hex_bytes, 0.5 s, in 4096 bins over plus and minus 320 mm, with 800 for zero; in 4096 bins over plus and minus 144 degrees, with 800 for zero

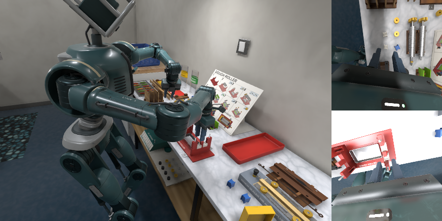R 176 480 654, 2 100 1, 41 0 -91, 27. L 38 448 1024, -9 93 36, 99 4 16, 33. Base. Camera 597, 2 48 88, 100 -4 0

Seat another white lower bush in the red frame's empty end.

70587C758800800800C057578318EE81486A79BB30800800800
